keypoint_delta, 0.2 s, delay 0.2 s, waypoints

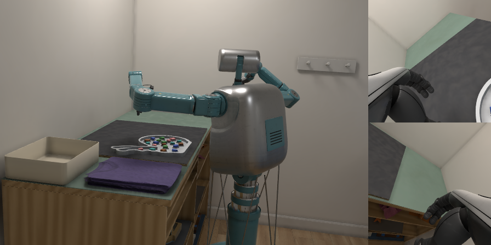R 363 326 2434, 0 100 0, -76 0 65, 38, tips 15 20 124, 24 73 125, 7 73 125. L -226 389 2056, 1 100 -1, 4 -1 -100, 60, tips 15 -10 124, 24 -84 126, 7 -85 125. Base. Camera 1406, 1 21 98, 100 -5 0

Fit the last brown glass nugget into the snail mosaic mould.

R500500499496500503502500497t500500500m500499500 L496496504497500496504500505t500500500i500500500m499500500 B500500500
